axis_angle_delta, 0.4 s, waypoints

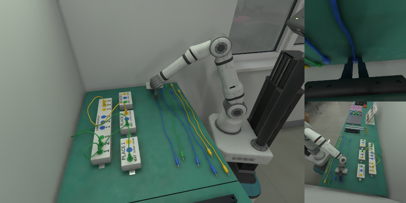R 578 -176 816, 20 -71 -67, 96 27 0, 12. Base. Camera 471 822 1424, 9 -81 -59, -99 -10 -1

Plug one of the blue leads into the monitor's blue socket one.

position: 0.1 0.2 1.2; gripper: 0.0
